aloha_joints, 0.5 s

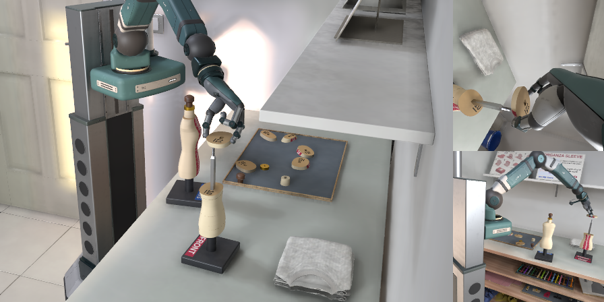R joints 21 39 80 9 -52, 738 -280 346, 20 -59 -78, 95 31 1, 37, tips 15 10 125, 15 81 126, 6 44 68. Torso joints 730. Base. Camera 1542 -1178 861, -60 68 -42, 74 67 3
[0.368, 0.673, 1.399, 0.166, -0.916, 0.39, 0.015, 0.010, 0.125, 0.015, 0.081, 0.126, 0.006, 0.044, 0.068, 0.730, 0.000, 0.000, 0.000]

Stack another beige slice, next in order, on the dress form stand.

[0.388, 0.662, 1.456, 0.119, -0.914, 0.23, 0.015, 0.014, 0.125, 0.015, 0.078, 0.126, 0.006, 0.044, 0.069, 0.730, 0.000, 0.000, 0.000]
